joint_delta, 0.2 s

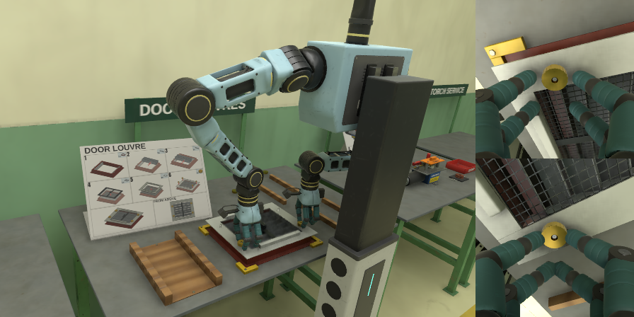R joints -18 7 -67 101 -13 -92 95, 99 23 58, -4 -7 -100, 89 -46 0, 18, tips 17 -17 130, 19 17 131, -19 5 127, -19 -5 127. L joints 38 77 -121 126 13 -43 -109, 113 277 58, -3 -8 -100, 96 -29 0, 34, tips 19 25 131, 19 -26 131, -19 -24 131, -19 24 131. Torso joints 893. Base. Camera -606 924 685, 73 -59 -35, -60 -79 9

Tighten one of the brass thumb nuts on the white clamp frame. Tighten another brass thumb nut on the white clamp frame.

R494496504498498502540485t501516493i499472486m500485491r500515491 L499500500498499502501501i500499500m500500500r500500500 B500500500
